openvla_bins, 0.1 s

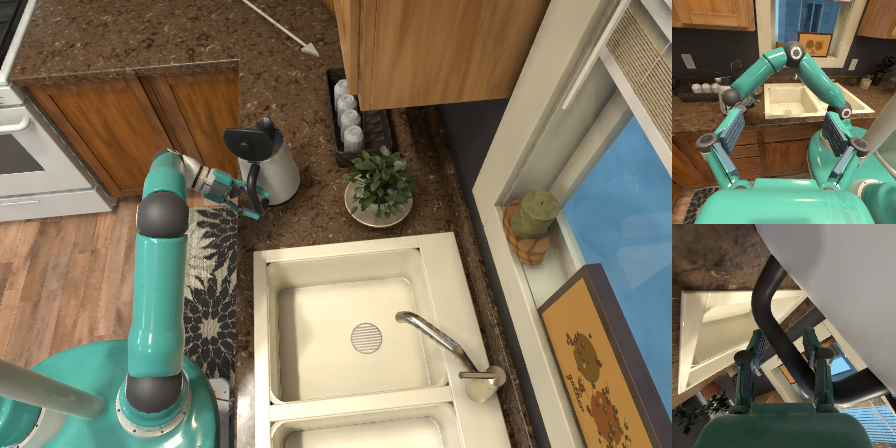R -194 -50 1138, 86 39 33, 45 -88 -15, 49. L -682 -55 851, 100 7 1, -6 86 -51, 96. Camera 2009, -2 -51 -86

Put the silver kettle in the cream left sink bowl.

130 132 126 128 129 131 114 128 128 128 128 128 128 255
